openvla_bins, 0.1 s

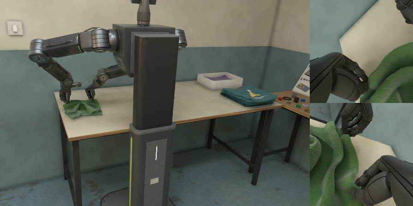R -432 -26 1726, -2 94 35, -95 -13 29, 0, tips 14 27 104, 19 39 105, 2 38 105, -10 38 103, -23 40 92. L -562 -11 1666, -4 94 33, 44 31 -84, 0, tips 14 -36 102, 19 -49 105, 3 -49 104, -10 -44 102, -23 -46 92. Base. Camera 658, 6 -93 -36

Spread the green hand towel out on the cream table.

128 121 125 128 128 128 0 128 128 128 128 128 128 128 128 128 128 128 128 128 128 128 128 121 125 128 128 128 0 128 128 128 128 128 128 128 128 128 128 128 128 128 128 128 128 128 128
